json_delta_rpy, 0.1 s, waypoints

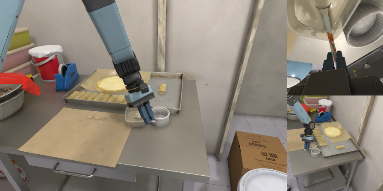R 366 -494 66, -44 -11 -89, 5 -99 10, 11. Camera -57 -202 471, 73 -47 -50, -56 -83 -4

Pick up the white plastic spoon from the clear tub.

{"arm": {"position": {"x": 3.1, "y": 0.2, "z": -2.3}, "rotation": {"roll": 0.1, "pitch": -6.0, "yaw": 0.0}, "grip": 0.09}}
